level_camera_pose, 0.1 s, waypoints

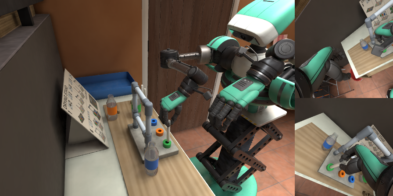R 94 469 593, -4 100 3, -94 -3 -34, 4, tips 15 35 124, 24 52 125, 6 55 127, -10 43 56, -22 42 51. L 229 321 424, 0 100 0, 94 0 34, 60, tips 15 -9 124, 21 -84 126, 4 -84 126, -13 -85 122, -27 -87 109. Camera 639, 0 51 86, 100 -1 0
R524617398496600503406497466004t500500500i500500500m500500500r500500500l500500500 L557580356500600500594500534060t500500500i500500500m500500500r500500500l500500500

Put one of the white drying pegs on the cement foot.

R523620398495600504406497466000t499516495i498495497m500488493l501499501 L557580356499600501594501533059
